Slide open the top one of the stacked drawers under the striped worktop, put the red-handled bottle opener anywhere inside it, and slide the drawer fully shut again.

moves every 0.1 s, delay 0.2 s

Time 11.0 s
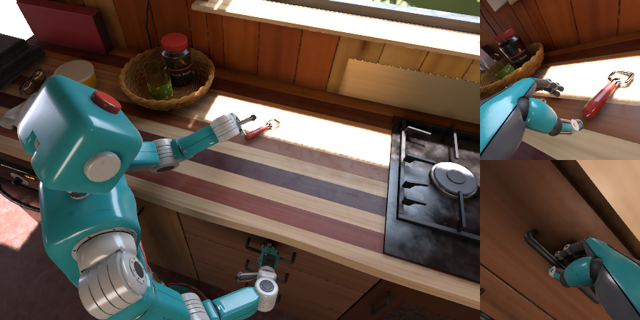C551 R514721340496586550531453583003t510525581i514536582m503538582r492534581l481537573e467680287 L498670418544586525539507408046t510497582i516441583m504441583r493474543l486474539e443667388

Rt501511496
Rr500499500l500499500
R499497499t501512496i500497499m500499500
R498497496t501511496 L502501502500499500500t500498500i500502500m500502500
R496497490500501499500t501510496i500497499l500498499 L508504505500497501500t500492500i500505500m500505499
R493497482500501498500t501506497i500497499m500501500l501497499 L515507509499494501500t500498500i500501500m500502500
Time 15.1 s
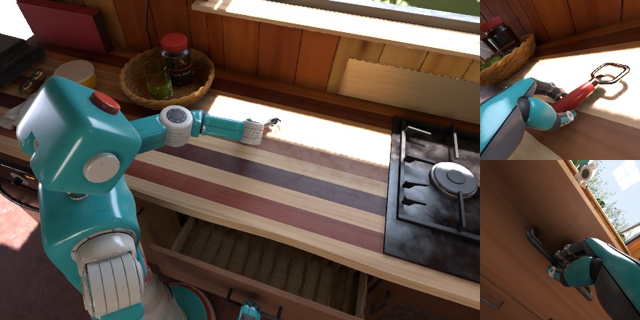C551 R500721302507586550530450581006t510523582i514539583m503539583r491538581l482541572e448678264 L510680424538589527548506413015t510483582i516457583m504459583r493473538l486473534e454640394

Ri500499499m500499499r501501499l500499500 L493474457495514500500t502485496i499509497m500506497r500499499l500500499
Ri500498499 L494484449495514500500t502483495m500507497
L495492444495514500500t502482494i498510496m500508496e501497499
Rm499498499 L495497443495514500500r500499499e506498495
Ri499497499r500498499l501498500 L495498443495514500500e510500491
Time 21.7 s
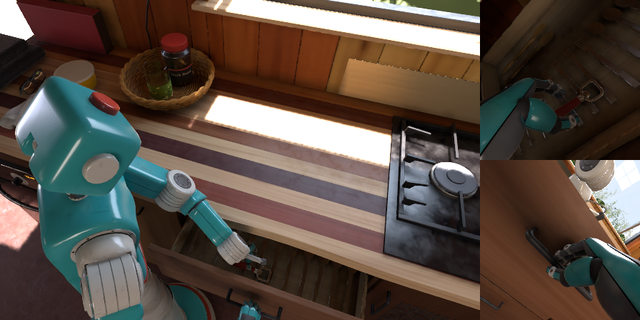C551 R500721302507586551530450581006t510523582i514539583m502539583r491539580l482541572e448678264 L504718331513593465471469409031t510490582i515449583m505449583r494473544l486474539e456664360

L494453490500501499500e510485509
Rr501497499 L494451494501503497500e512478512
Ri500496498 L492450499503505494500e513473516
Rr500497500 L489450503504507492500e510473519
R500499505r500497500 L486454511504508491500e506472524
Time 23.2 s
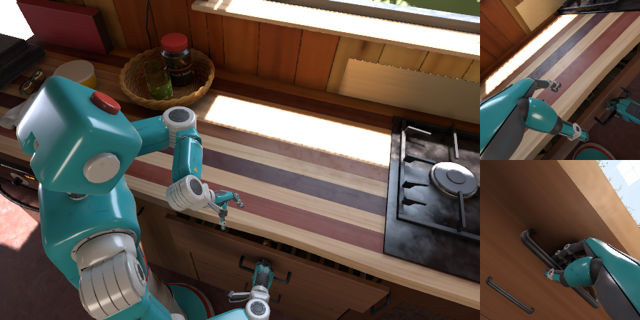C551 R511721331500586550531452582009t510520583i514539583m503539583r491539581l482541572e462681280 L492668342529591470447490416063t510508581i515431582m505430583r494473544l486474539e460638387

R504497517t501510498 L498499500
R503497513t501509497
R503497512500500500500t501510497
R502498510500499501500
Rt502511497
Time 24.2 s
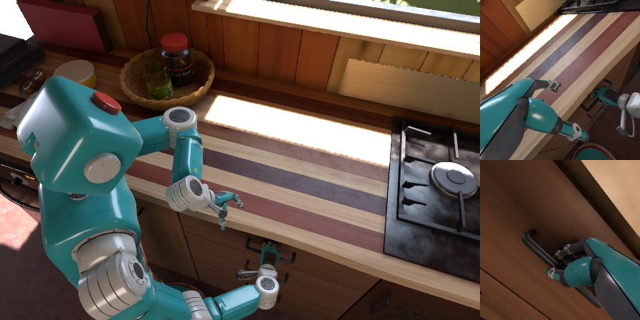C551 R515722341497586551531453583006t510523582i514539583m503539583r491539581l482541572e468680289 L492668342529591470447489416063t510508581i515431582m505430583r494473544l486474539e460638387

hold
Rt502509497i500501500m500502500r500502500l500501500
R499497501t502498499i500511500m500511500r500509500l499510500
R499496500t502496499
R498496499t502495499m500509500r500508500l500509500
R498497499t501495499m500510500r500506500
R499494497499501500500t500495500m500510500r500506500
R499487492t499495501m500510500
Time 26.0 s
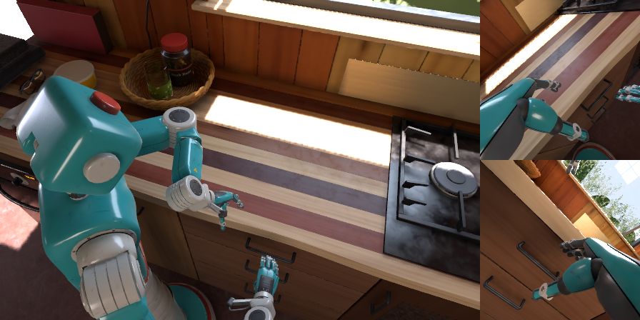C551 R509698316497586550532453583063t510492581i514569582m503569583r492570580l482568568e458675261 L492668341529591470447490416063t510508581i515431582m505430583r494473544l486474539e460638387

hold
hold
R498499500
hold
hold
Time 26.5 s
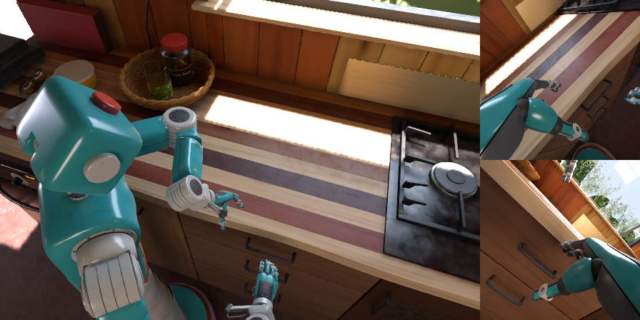C551 R508697314497586550531453583063t510492581i514569582m503570583r491570580l482569567e457674260 L492668342529591470447489416063t510508581i515431582m505430583r494473544l486474539e460638387

hold
hold
hold
hold
hold
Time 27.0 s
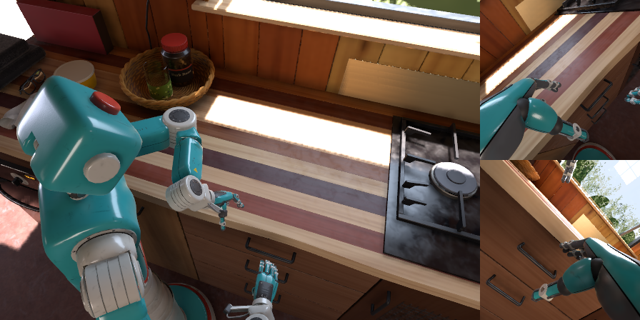C551 R508696314497586550531453583063t510492581i514569582m503570583r491570580l482569567e457674260 L492668342529591470447489416063t510508581i515431582m505430583r494473544l486474539e460638386

done
